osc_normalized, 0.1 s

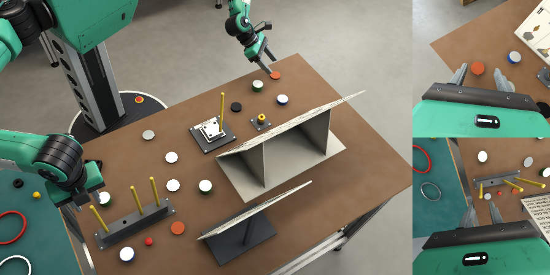R 613 -461 269, -1 0 -100, 34 94 0, 37. L 582 394 62, 67 24 -70, 35 -94 1, 64. Camera 1061 -548 1080, -36 42 -83, 76 65 0

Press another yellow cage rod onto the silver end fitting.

[-0.002, -0.001, -0.018, 0.000, 0.000, 0.000, 0.38, 0.000, 0.000, 0.000, 0.000, 0.000, 0.000, -0.17]
